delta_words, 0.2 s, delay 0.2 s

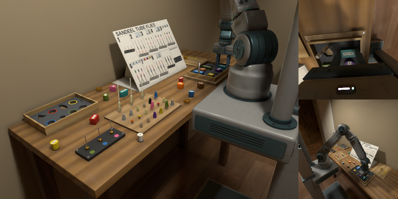R 395 446 1260, 0 100 0, 79 0 -62, 43. Base. Camera 480, -1 46 89, 100 3 0

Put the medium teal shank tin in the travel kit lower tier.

R down 4 close 10 B500500500
